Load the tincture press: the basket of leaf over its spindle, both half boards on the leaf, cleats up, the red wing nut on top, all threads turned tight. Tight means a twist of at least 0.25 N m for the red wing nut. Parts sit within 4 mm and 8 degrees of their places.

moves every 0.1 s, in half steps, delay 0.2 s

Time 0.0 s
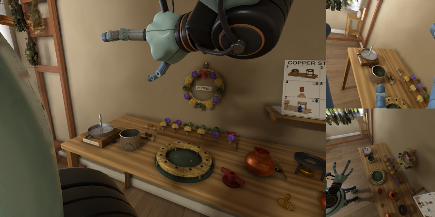C517 R487488346435507575575515564142t500418647i571541647m429541647e467442253

hold
B501501500
B503504500
B505508500
B508512500
B512516500
B514519500
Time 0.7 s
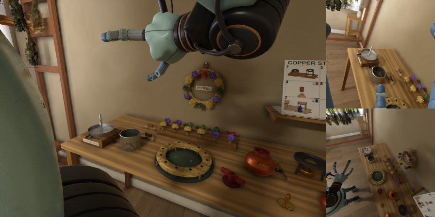C517 R486488347435507575575515564142t500418647i571541647m429541647e466442255

B516523500
B519526500
B521529500
B522531500
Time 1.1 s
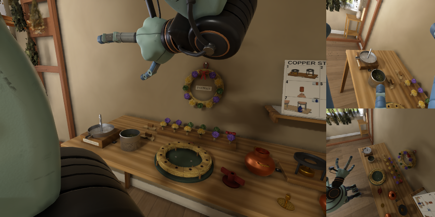C517 R480488356435507575575515564142t500418647i571541647m429541647e460442262

B524533500
B525535500
B527537501
B527538501
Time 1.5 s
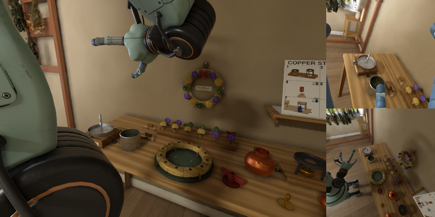C517 R470488369435507575575515564142t500418647i571541647m429541647e451442276

B528539500
B528539500
B527538500
B527537500
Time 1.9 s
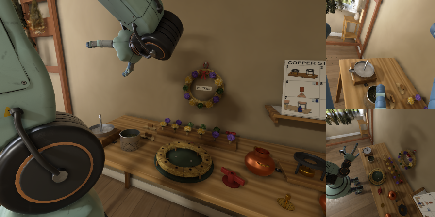C517 R458488385434507575575515564142t500418647i571541647m429541647e439442292

B526537500
B525535500
B524534500
B523532500
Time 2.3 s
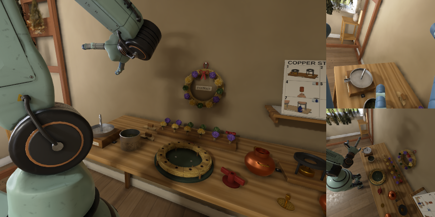C517 R446488401434507575575515564142t500418647i571541647m429541647e427442308

B521529500
B519526500
B517523500
B514520500
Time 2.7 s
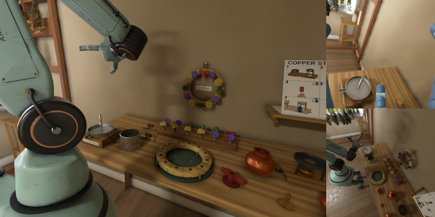C517 R436489415434507575575515564142t500418647i571541647m429541647e417442322

B512516500
B509512500
B506509500
B503505500
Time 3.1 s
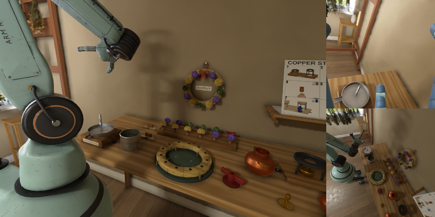C517 R429488424434507575575515564142t500418647i571541647m429541647e410442331

hold
hold
hold
hold
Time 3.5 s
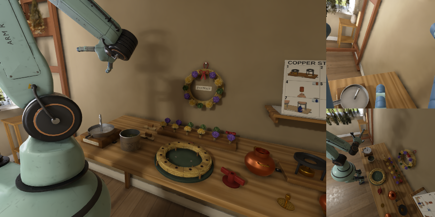C517 R427488427434507575575515564142t500418647i571541647m429541647e408442333

hold
E493500
E473498
E449496
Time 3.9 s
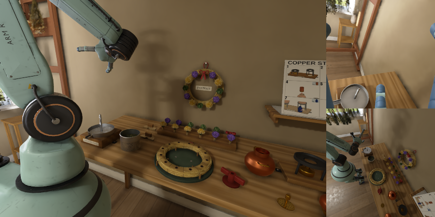C517 R428488426434507575575515564142t500418647i571541647m429541647e408442333

E435495
E442496
hold
hold
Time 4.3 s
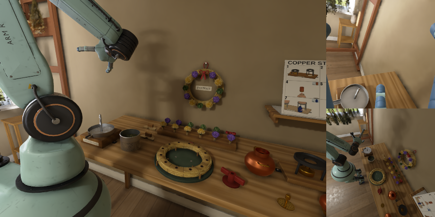C517 R428488426434507575575515564142t500418647i571541647m429541647e408442333

hold
hold
hold
hold
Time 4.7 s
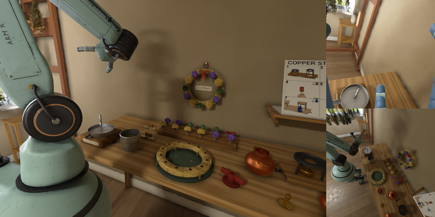C517 R428488426434507575575515564142t500418647i571541647m429541647e408442333

hold
R500478500499500499500
R503456500497502497500
R510446499492504494500
R520448501488504489500
R528482505484506485500
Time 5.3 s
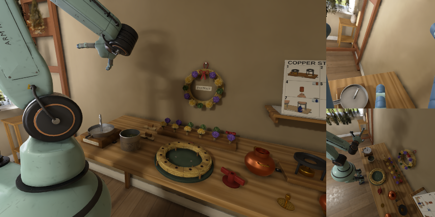C517 R428484426435508575576515564142t500418647i571541647m429541647e406443331

R534522505480510483500
R535550504474514477500
R532562503469516471500
R530570503466518468500
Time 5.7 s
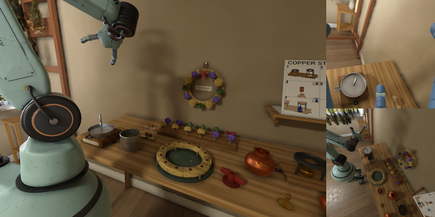C517 R434481427440524576580514558142t500418647i571541647m429541647e402444331

R527570503468520467500
R525570502469520468500
R524572503469522468500
R524572503469522466500
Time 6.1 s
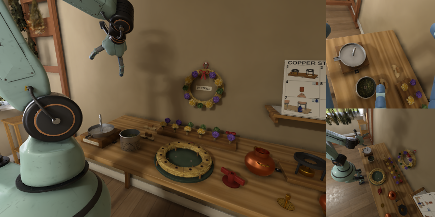C517 R441496428459553574589507545142t500418647i571541647m429541647e402445326

R523574501472524466500
R521576503474524464500
R522578504477524465500
R524578506482520471500
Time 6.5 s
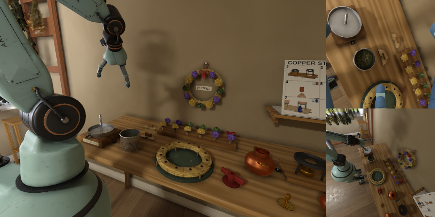C517 R447513428486575565595492530142t500418647i571541647m429541647e410445317

R521580506487514479500
R517568504492508488500
R513548499496504493500
R509526498
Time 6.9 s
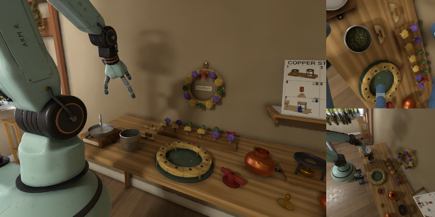C517 R452530429511583554595475519142t500418647i571541647m429541647e424443319

hold
hold
hold
R499504499
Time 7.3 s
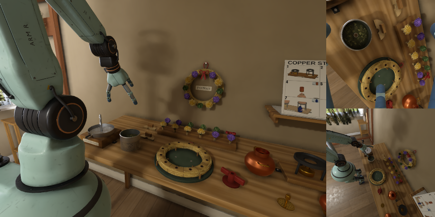C517 R454536429515584553595472517142t500418647i571541647m429541647e425442323

R499512499e500512500
R499526499e499526499
R500536497e499540499
R500542497e500542500
R500548500e502540506
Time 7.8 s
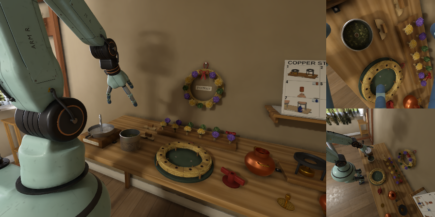C517 R454540429515584552595473517142t500418647i571541647m429541647e425444323

R500546503e501538504
R500542503e501538504
R500538500e500538500
R500538500e500538500
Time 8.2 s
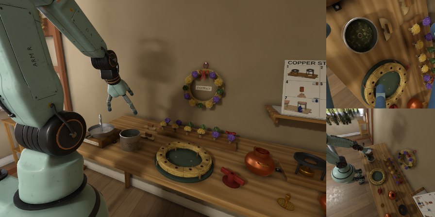C517 R454550429515584552595473517142t500418647i571541647m429541647e426453324

R501540501e500538503
R501540501e501538501
R500538500e500538500
R500540500e501538501
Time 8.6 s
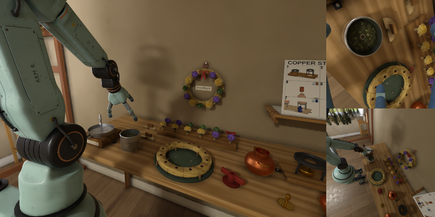C517 R454558429515584553595473517142t500418647i571541647m429541647e426461325

R500540500e501540501
R501540501e500542500
R500542500e501542501
R500540500e500542500
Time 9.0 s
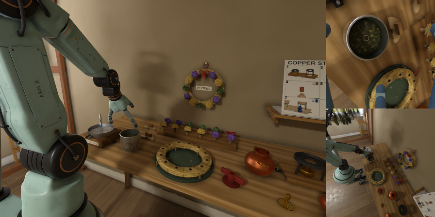C517 R454567429515584553595473517142t500418647i571541647m429541647e426469325

R500540500e501542499
R500536500e499544496
R500526500e498546489
R499514499e498532489
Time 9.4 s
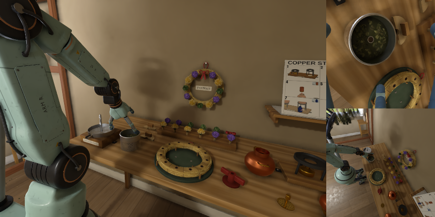C517 R454576429515584553595473517142t500418647i571541647m429541647e426478325

hold
hold
R501502501
hold
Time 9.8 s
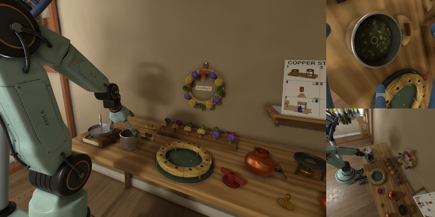C517 R454579429515584553595472517142t500418647i571541647m429541647e425485323

hold
R507502517494502502500
R514508533488502505500
R516534536481502506500
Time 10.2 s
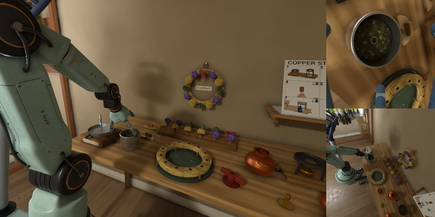C517 R454579429515584553595473517142t500418647i571541647m429541647e425485323

R513558526478502506500
R506572513484500503500
R501574504494500502500
R499564499
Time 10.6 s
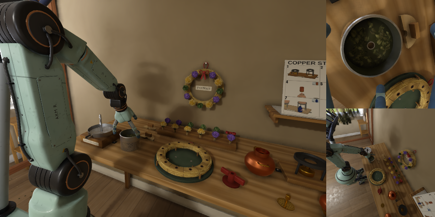C517 R457586435512590541596479519142t500418647i571541647m429541647e430483339

R499546499
R499526499
R500508500
hold
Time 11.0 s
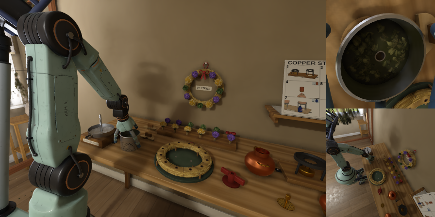C517 R457599436511591539596480519142t500418647i571541647m429541647e433483350

hold
Rt500505500i496498500m504498500
hold
Rt500504500i496498500m504498500
Rt500503500i497498500m504498500
Rt500503500i496498500m504498500
Rt500503500i497498500m503498500
Rt500503500i497498500m503498500
Rt500503500i497498500m503498500
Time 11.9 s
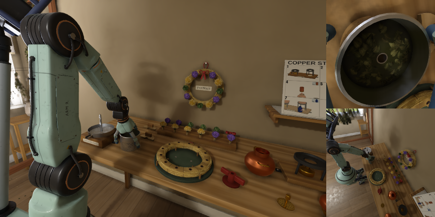C517 R457600436511591539596480519131t500426647i563537647m437537647e433483351

Rt500503500i501500500m503498500
Rt500503500m503498500
Rt500503500m503498500
Rt500503500m503498500
Rt500503500i500501500m503498500
Rm503498500
Rt500500499m503498500
Rt500498500m501500500
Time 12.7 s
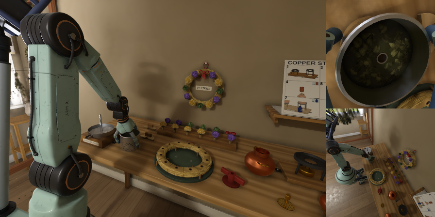C517 R457600436511591539596480519120t500433647i563537647m444532647e433483351

Rt500509501i485491503m514492501
Rt500522501i470482502m529483498
Rt500530499i460476499m539477494
Ri462479498
Rt500530499i464480499
Rt500530498i466481499
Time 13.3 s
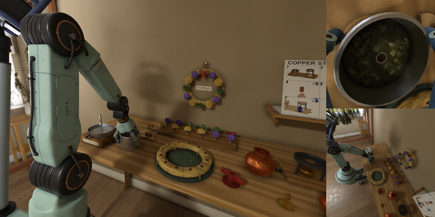C517 R457600436511592539596480520112t500435647i558533647m447530647e433483351

hold
hold
R500484497
R499460499
R496428504501498499500
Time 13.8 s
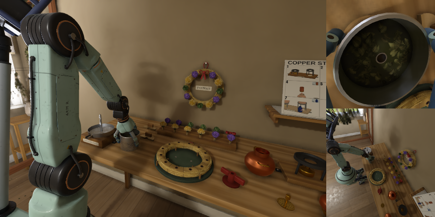C517 R457600436511592538596481520111t500436647i556533647m446530647e433483351

R490402509501494499500
R476390518500486500500
R461390529500478500500
R445400541500474500500m538478493
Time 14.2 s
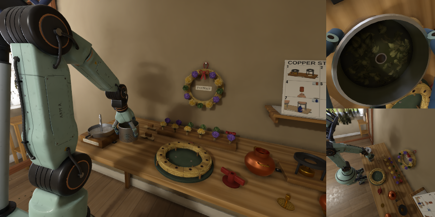C517 R455584437510591539595480523110t500436647i555532648m446530647e431483341

R435410550500472500500
R426424558500470500500
R418436562501470501500
R413450564503472503500
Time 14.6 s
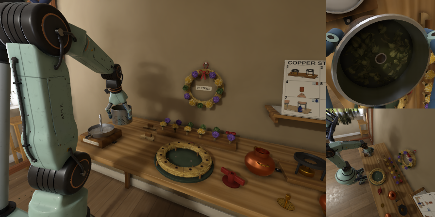C517 R443563446503592540589480541110t500435647i555532648m446529647e433483337

R410460567503474503500
R412470567503480500500
R420478560503486500500
R438486544501492501500
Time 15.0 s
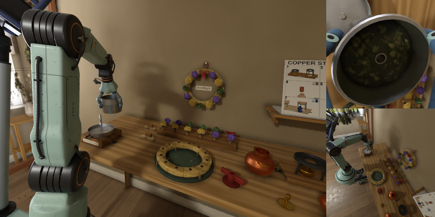C517 R424553460494591540579480558110t500435647i555532648m446529647e437483347

R460492527501496501500t499530498i469482499m538477493
R482496513
R496496504
hold
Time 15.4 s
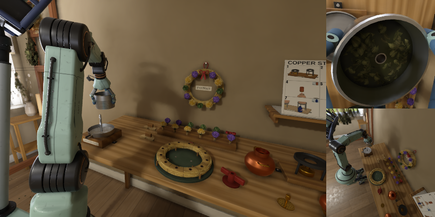C517 R412551468493591540576479562110t500435647i555532648m446529647e436485359

hold
hold
R497498484t499530499i470483500
R492498464497498500500t499530499i471483500m539477493
R489500446494496500500t499531498
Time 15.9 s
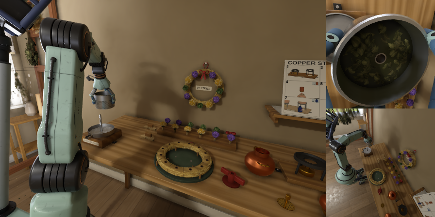C517 R412551468492591540576479561110t500435647i555532648m446529647e436485359

R488506438492494499500t499531498
R490516450492496499500t499531498
R493526468494498500500t499531498i472483500m539477492
R497530487t499531498
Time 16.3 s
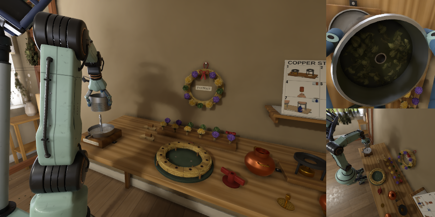C517 R409552457492593536574481565110t500435647i555532648m446529647e438484352

R499530496499498501500t499531498
R500526497t499531498m540476492
R501522499t498531498i473483500
R500512500t498531498
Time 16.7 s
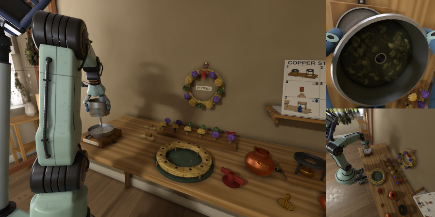C517 R409559454491593534573483566110t500435647i555531648m446529647e439484351

Rt498531498
Rt498531498
Rt498531498i474484500
R499500499t498531498
R499516499t498531498
R500532500t498531498
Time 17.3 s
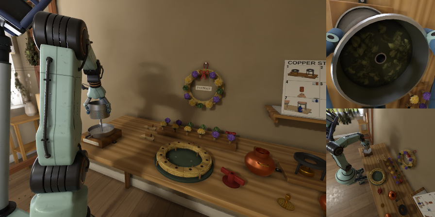C517 R409562454491594534573483566110t500435647i555531648m446529647e438484351

R500546500t498531498
R500554500t498531498i475484500m541475491
R500558500t498531498
R500558500t498531498i475484501
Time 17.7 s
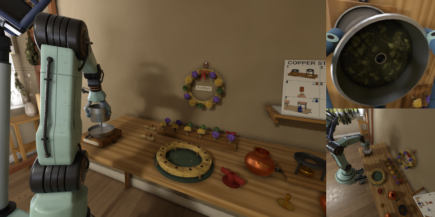C517 R409569454491594534573483566110t500435647i555531648m446529647e438484353

R499552499t498531498m539476492
R499546499t498532498i476485501
R500534500t498531498m540475492
R500522500t498531498
